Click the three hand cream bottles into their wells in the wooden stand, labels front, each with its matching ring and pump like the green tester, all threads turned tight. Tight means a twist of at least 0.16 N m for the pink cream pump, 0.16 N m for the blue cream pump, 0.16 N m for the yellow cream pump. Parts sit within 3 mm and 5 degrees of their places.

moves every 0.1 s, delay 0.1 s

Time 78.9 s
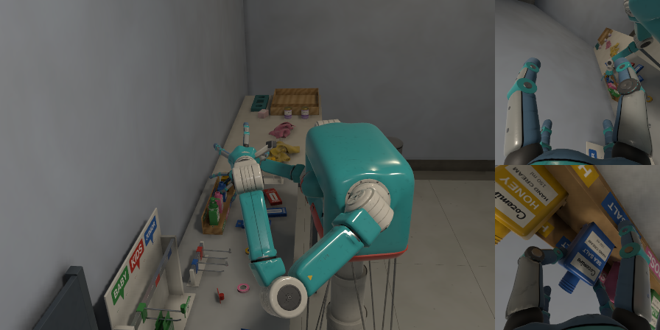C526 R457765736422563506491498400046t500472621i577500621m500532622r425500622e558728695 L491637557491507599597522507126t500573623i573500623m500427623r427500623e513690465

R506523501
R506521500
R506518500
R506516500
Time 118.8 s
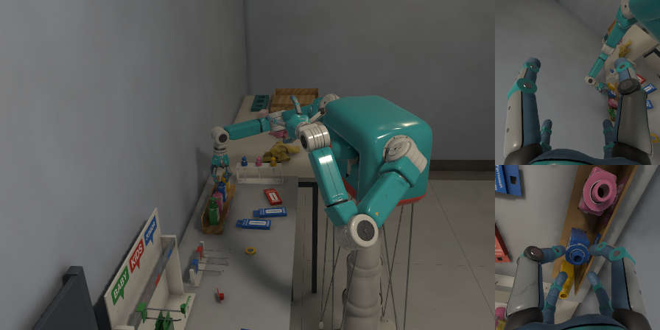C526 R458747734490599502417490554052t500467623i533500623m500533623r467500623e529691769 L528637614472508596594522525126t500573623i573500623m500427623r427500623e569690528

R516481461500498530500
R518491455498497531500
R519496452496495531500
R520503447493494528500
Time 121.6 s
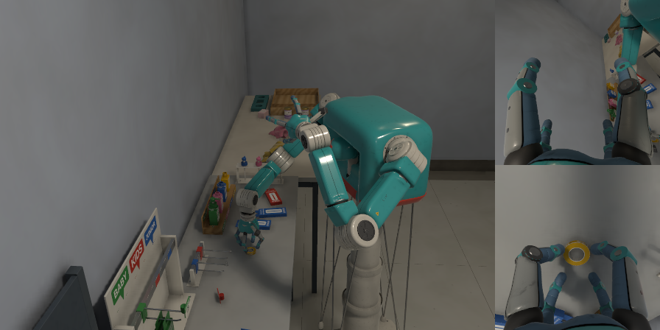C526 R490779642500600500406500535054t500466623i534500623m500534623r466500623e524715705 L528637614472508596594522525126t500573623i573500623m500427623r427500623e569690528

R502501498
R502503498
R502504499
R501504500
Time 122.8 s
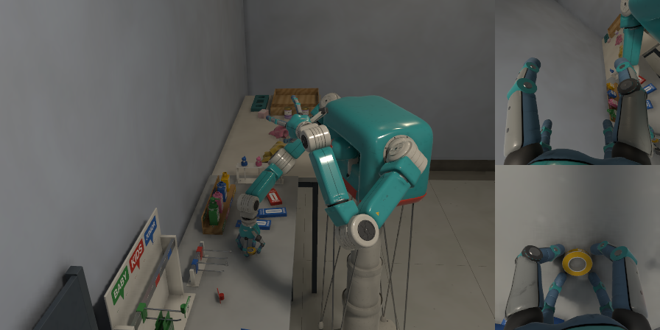C526 R491783641500600501406500535054t500466623i534500623m500534623r466500623e526716703 L528637614472508596594522525126t500573623i573500623m500427623r427500623e569691528

hold
hold
hold
Rt500502500i497500500m500497500r503500500
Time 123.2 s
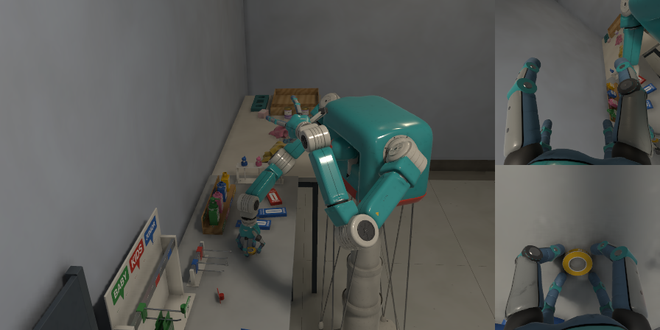C526 R491783641500600501406500535054t500466623i534500623m500534623r466500623e526716703 L528637614472508596594522525126t500573623i573500623m500427623r427500623e569690528

R500498500t500511500i488500500m500488500r512500500
Rm500488500r512500500
Rt500511500i488500500m500488500r512500500
Rt500502500i498500499m500498499r502500499
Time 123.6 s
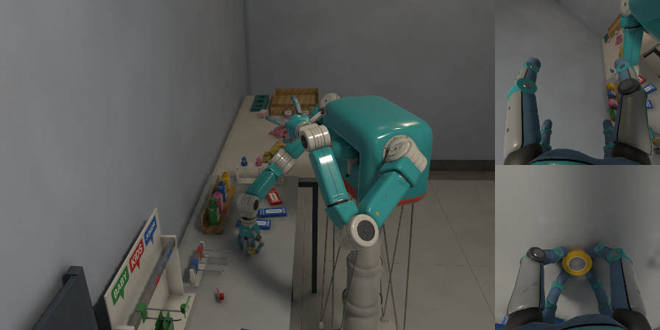C526 R491783641500600501406500535038t500474623i526500624m500526624r474500624e526716703 L528637614472508596594522525126t500573623i573500623m500427623r427500623e569690528

Rt500502498i496500497m500495497r505500497
Rt500502498
hold
Ri496500499r504500499
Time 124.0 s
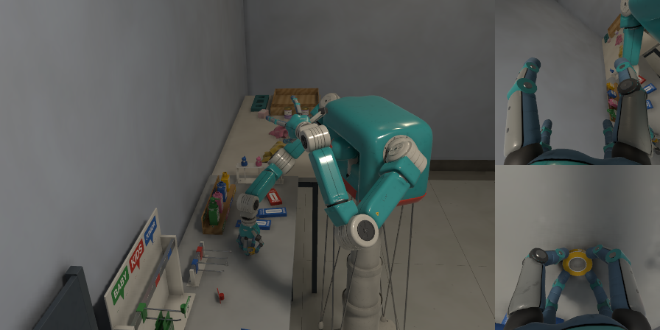C526 R490783641500600501406500535038t500474623i526500622m500526623r475500623e526716703 L528637614472508596594522525126t500573623i573500623m500427623r427500623e569690528

hold
hold
R501486500
R501473502498500501500
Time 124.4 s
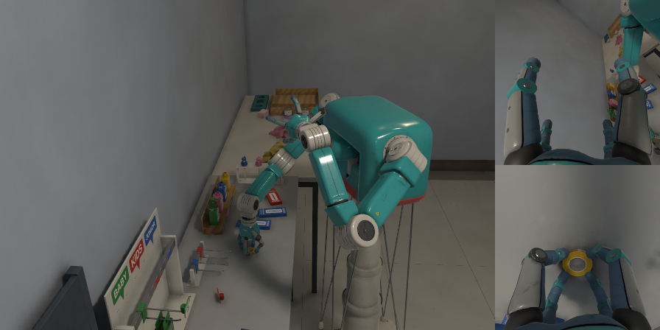C526 R491783641500600501406500535038t500474623i526500623m500526623r474500623e525715703 L528637614472508596594522525126t500573623i573500623m500427623r427500623e569690528

R499464509494501508500
R498461518490501514500
R497461526487502519500
R496465532484502524500
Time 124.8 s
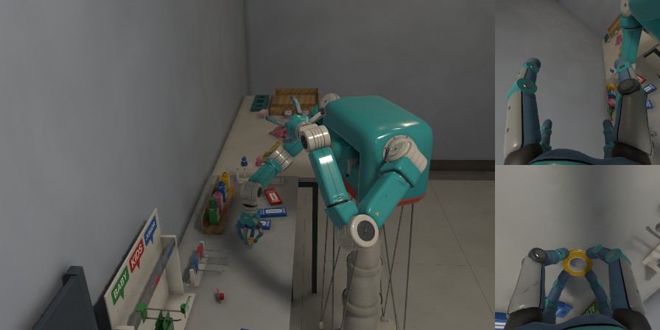C526 R489768646486598490407490537038t500474623i526500623m500526623r474500623e526718721 L528637614472508596594522525126t500573623i573500623m500427623r427500623e569691528

R495468537484502527500
R494470542486503529500e528504565
R493472547490504528500e530499560
R492472551494504525500e530494554
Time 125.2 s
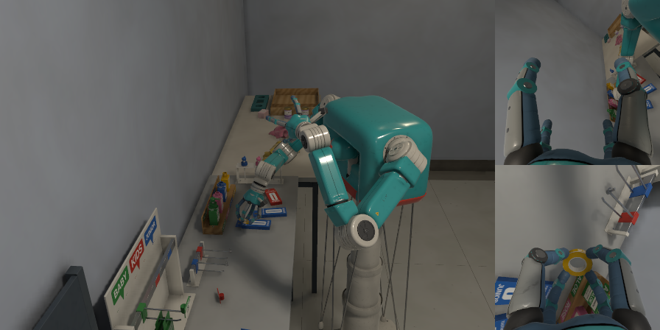C526 R485755662449581471418465546038t500474623i526500623m500526623r474500623e537720749 L528637614472508596594522525126t500573623i573500623m500427623r427500623e569691528

R490473554500505518500e524487546
R488475556505507510500e514480539
R487477557507508505500e508475534
R487479557508508503500e507473532
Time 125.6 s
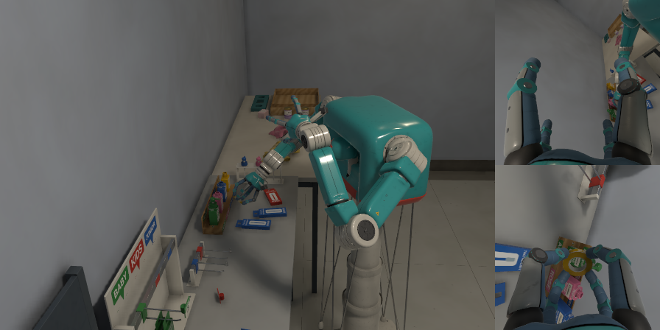C526 R479744686430567477432447551038t500474623i526500623m500526623r474500623e543712767 L528637614472508596594522525126t500573623i573500623m500427623r427500623e569690528

R487480558509508502500e508472530
R487481559509508501500e508469529
R487484559509508500500e509466528
R487486559509508499500e509465524
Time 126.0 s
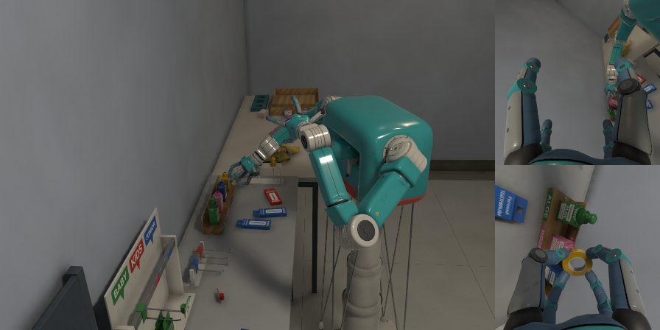C526 R473736711426567493440439551038t500474623i526500623m500526623r474500623e547698780 L528637614472508596594522525126t500573623i573500623m500427623r427500623e569691528

R486488560508507492500
R485489560506507483500
R485491557503506476500
R486494552500505471500
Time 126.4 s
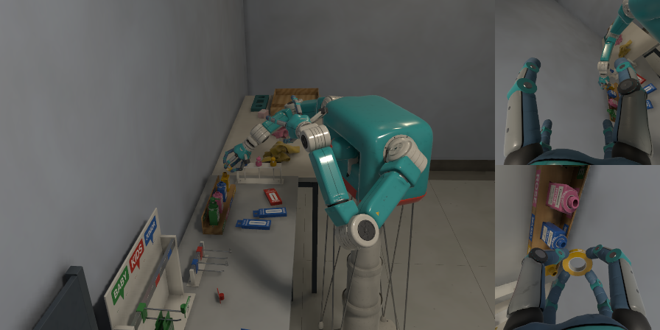C526 R466732737439579509435444551038t500474623i526500623m500526623r474500623e547681786 L529637614472508596594522525126t500573623i573500623m500427623r427500623e569690528

R487498548496504469500
R488503546494503469500i496499499m500496499r504499498
R490510541493502472500
R491517535493501477500
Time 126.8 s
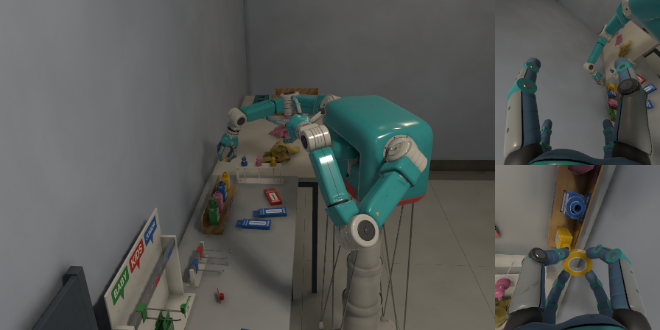C526 R461733758480598507420479556038t500474623i526500623m500526623r474500623e537678781 L528637614472508596594522526126t500573623i573500623m500427623r427500623e569690528

R494520524495501485500
R498518512497501492500
R501512505
R501506502
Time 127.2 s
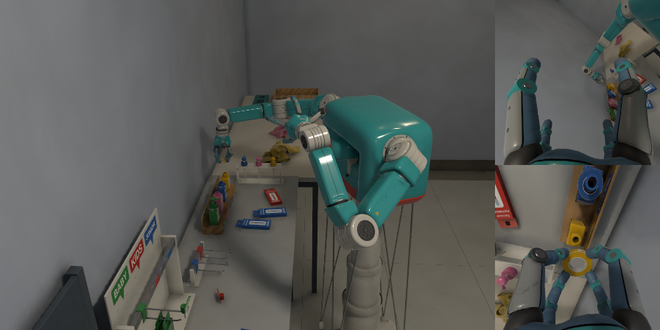C526 R459741765500600500419500558038t500474623i526500623m500526623r474500622e531682775 L528637614472508596594522526126t500573623i573500623m500427623r427500623e569690528

R501502501
R501500500
hold
Rt500503499i496499499r504499499
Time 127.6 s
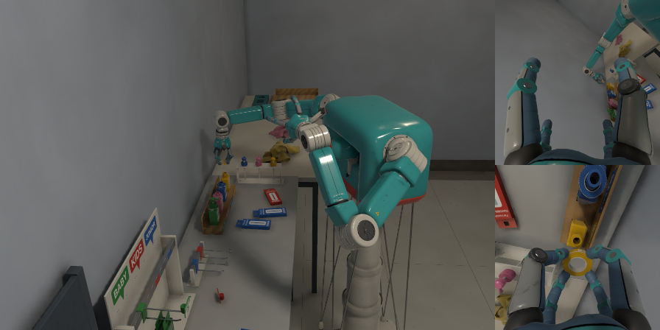C526 R459743766500600500419500558038t500474623i526500623m500526623r474500622e531682775 L528637614472508596594522525126t500573623i573500623m500427623r427500623e569690528

hold
hold
R502507494
R504515489
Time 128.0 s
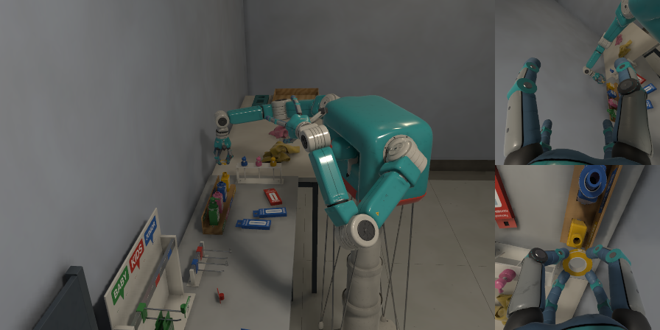C526 R459743766499600500419499558038t500475623i526500623m500526623r474500622e531683775 L528637614472508596594522525126t500573623i573500623m500427623r427500623e569690528

R504519489
R502518494
R502516497
R501513499
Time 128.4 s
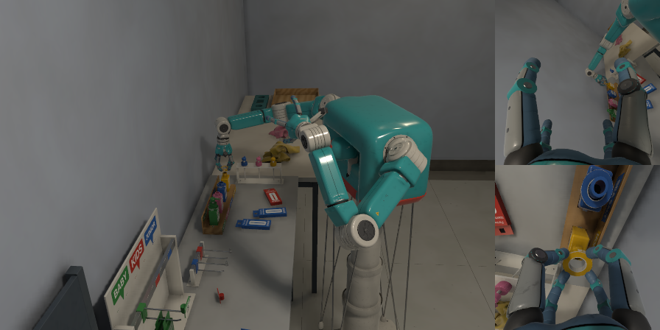C526 R461751762500600500419499558038t500475623i526500623m500526623r474500622e531687774 L528637614472508596594522525126t500573623i573500623m500427623r427500623e569690528

R501511500
R501510501
R501507501i496499499r504499499
R501504500
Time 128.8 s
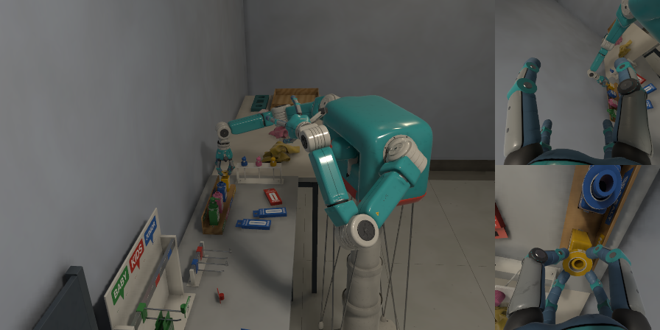C526 R461756762499600500419499558038t500475623i526500623m500526623r474500622e531689773 L528637614472508596594522525126t500573623i573500623m500427623r427500623e569690528

hold
hold
Ri496499499r503499500
hold
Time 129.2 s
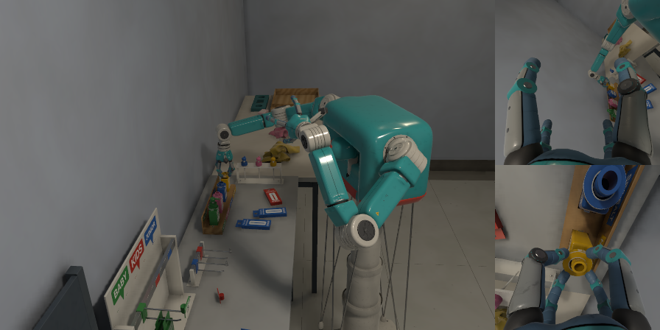C526 R461757761499600500419499558038t500475623i526500623m500526623r474500623e531689773 L528637614472508596594522525126t500573623i573500623m500427623r427500623e569690528

hold
R500500500i496499499r504499499
R500502500t500502499i497499499m500497499r503499499
R500502500t500501500i499500500m500499500r501500500
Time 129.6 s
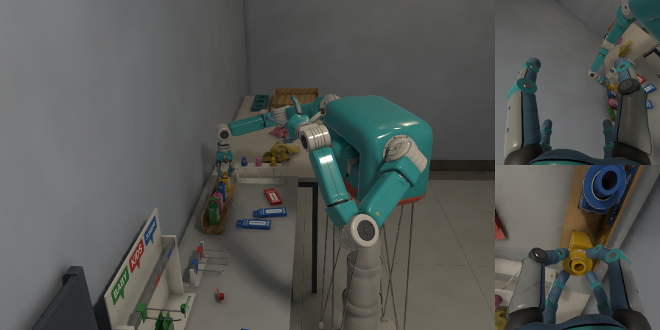C526 R461758761499600500419499558038t500475623i526500623m500526623r474500623e531690772 L528637614472508596594522525126t500573623i573500623m500427623r427500623e569690528

Rt500499500i501500500m500501500r499500500
Rt500498500i502500500m500502500r498500500
R501495500500501500500t500496500i504500500m500503500r496500500
R501483500500502500500t500495500i505500500m500505500r495500500
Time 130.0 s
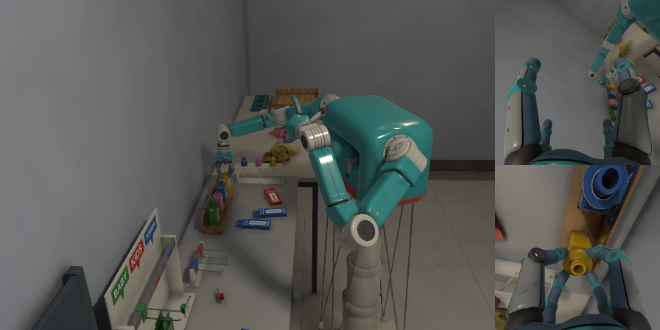C526 R461758761500600500419500558041t500473623i527500623m500527623r473500623e531690772 L528637614472508596594522525126t500573623i573500623m500427623r427500623e569690528

R502471502501504502500m500504500
R506467507502514509500t500497500i503500500m500504500r497500500
R511469514503525516500i502500500m500502500r498500500
R516474520503532521500e541476534
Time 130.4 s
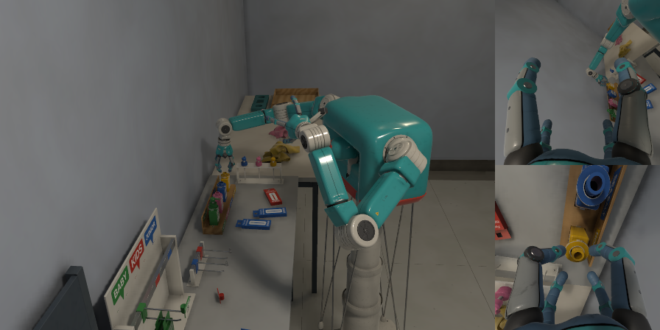C526 R462747764491600503429491570050t500468623i532500623m500532623r468500623e539683781 L528637614472508596594522525126t500573623i573500623m500427623r427500623e569690528

R519479524502536523500
R521484527497541522500
R522487530492545518500
R522491533487547509500
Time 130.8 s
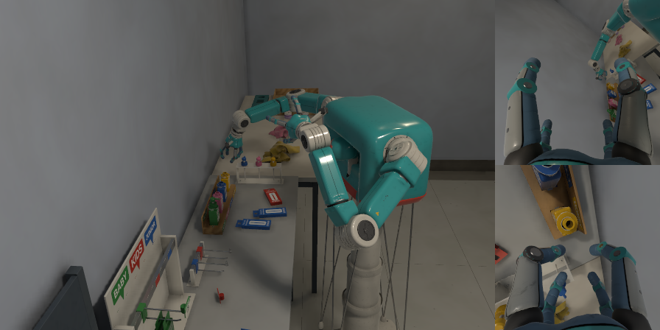C526 R469739775465592516483477596051t500468623i532500623m500532623r467500623e555673792 L528637614472508596594522525126t500573623i573500623m500427623r427500623e569691528

R521495534483547501500
R519500534481544493500
R518504532480539487500
R515509527482533486500
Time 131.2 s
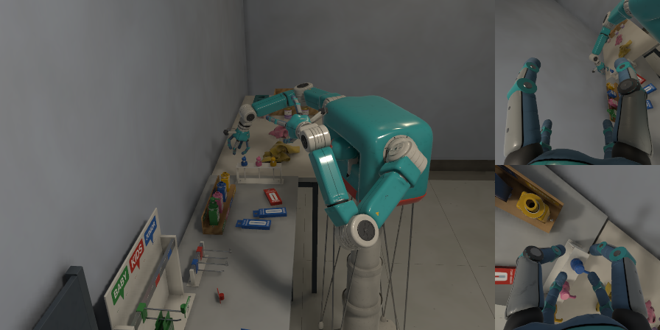C526 R478738790479597514547497588051t500468623i532500623m500532623r467500623e558672793 L528637614472508596594522525126t500573623i573500623m500427623r427500623e569690528

R513512522486527487500
R509514514491519490500
R505513507495512494500
R502510503498506497500
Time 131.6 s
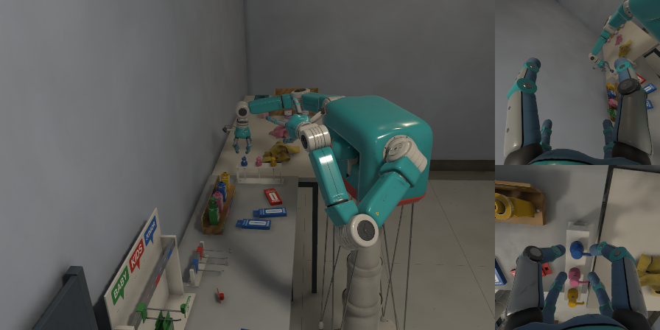C526 R482744797499600500575501566051t500468623i532500623m500532623r467500623e554678791 L528637614472508596594522525126t500573623i573500623m500427623r427500623e569690528

R501506501500502499500
hold
hold
hold
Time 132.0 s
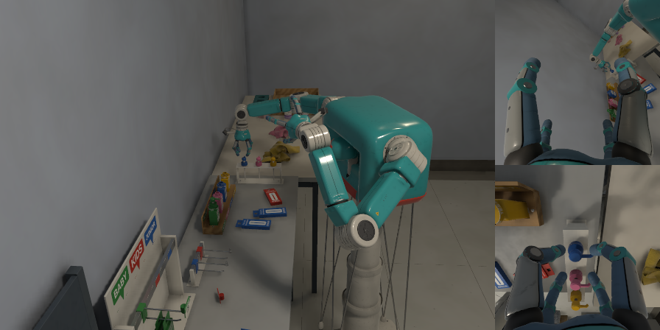C526 R483746797500600500577500563051t500468623i532500623m500532623r467500623e553679790 L528637614472508596594522525126t500573623i573500623m500427623r427500623e569690528

R503506499
R505512497500501501500
R505514497
R502513499500501500500
